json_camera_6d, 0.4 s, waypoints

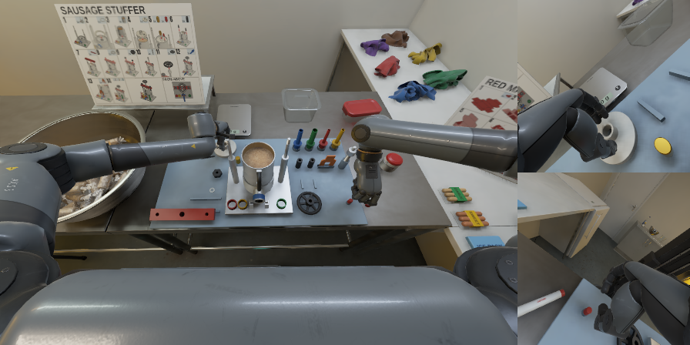R 332 71 613, 0 52 86, 2 86 -52, 9, tips 17 29 108, 25 64 109, 6 44 75, -13 40 66. L -144 -126 775, 0 52 85, -10 85 -52, 42, tips 17 -17 123, 26 -76 125, 6 -76 125, -13 -40 67. Base. Head 0 58. Camera 655, 0 -52 -85
{"right": {"position": [0.332, 0.071, 0.613], "rotation": [1.000, -0.015, 0.007, 0.016, 0.855, -0.518], "gripper": 0.009, "thumb": [0.017, 0.029, 0.108], "index": [0.025, 0.064, 0.109], "middle": [0.006, 0.044, 0.075], "ring": [-0.013, 0.040, 0.066]}, "left": {"position": [-0.144, -0.126, 0.775], "rotation": [0.995, 0.089, -0.053, -0.104, 0.848, -0.520], "gripper": 0.042, "thumb": [0.017, -0.017, 0.123], "index": [0.026, -0.076, 0.125], "middle": [0.006, -0.076, 0.125], "ring": [-0.013, -0.040, 0.067]}, "base": [0.000, 0.000, 0.000], "head": [-0.008, 1.020]}

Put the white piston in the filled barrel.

{"right": {"position": [0.332, 0.071, 0.613], "rotation": [1.000, -0.014, 0.007, 0.016, 0.855, -0.519], "gripper": 0.009, "thumb": [0.017, 0.029, 0.108], "index": [0.025, 0.063, 0.109], "middle": [0.006, 0.044, 0.074], "ring": [-0.013, 0.040, 0.067]}, "left": {"position": [-0.144, -0.118, 0.789], "rotation": [0.995, 0.088, -0.055, -0.104, 0.845, -0.525], "gripper": 0.026, "thumb": [0.017, -0.026, 0.123], "index": [0.026, -0.067, 0.125], "middle": [0.006, -0.067, 0.125], "ring": [-0.013, -0.040, 0.066]}, "base": [0.000, 0.000, 0.000], "head": [-0.008, 1.020]}
